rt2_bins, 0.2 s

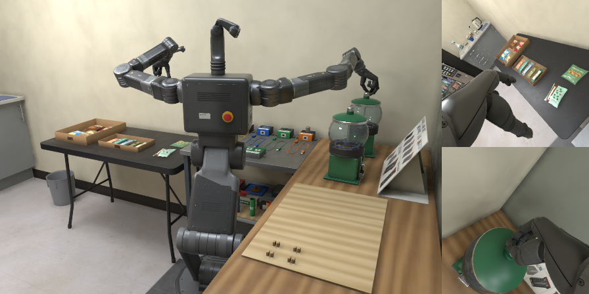R 481 -704 338, 1 0 -100, 10 -99 1, 0, tips 30 51 116, 23 57 124, 5 60 123, -10 43 56, -22 42 51. L 430 426 404, 0 1 -100, -54 -84 0, 96, tips 15 12 123, 24 -104 125, 6 -106 125, -10 -40 66, -21 -39 60. Base. Camera -1524 -366 718, 92 22 -33, 22 -98 -2

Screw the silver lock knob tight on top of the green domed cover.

0 127 129 129 128 128 128 255 126 129 128 128 129 129 128 128 128 128 128 128 128 128 128 127 128 128 128 128 128 0 128 128 128 128 128 128 128 128 128 128 128 128 128 128 128 128 128 128
